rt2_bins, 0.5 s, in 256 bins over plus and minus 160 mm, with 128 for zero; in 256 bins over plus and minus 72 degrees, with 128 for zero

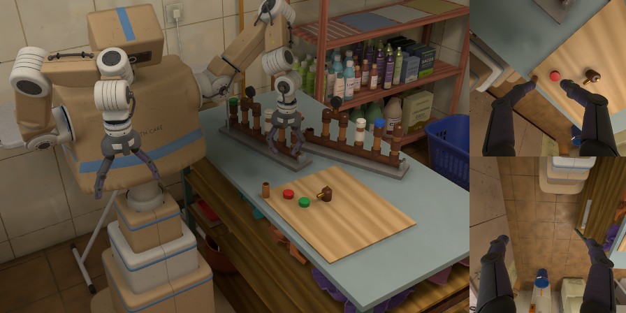R 383 -144 1116, 0 0 -100, 0 100 0, 126, tips 0 -74 146, 0 74 147. L 248 405 957, -2 -2 -100, 63 78 -3, 41, tips 0 29 146, 0 -28 146. Base. Camera 1409 -399 1826, -75 40 -53, 49 87 -4

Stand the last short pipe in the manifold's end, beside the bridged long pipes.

0 128 128 128 128 128 128 0 128 128 128 128 128 128 133 73 78 141 139 141 172 128 128 128 128 128 128 128 128 128
